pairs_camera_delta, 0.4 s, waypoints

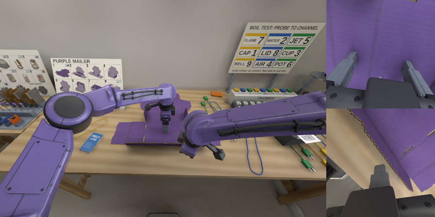R 96 169 491, -2 57 82, 43 -74 52, 0. L 13 82 657, 0 73 68, -2 68 -73, 92. Base. Head 0 43. Camera 522, 0 -73 -68

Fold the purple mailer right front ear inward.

R: position x=+53 y=+26 z=+4 rotation rx=-3.8 ry=-11.2 rz=-16.8 | L: position x=+0 y=+6 z=+6 rotation rx=+0.0 ry=+0.0 rz=+0.1 grip=+2 | base forward=+0 left=+0 turn_left=+0.0
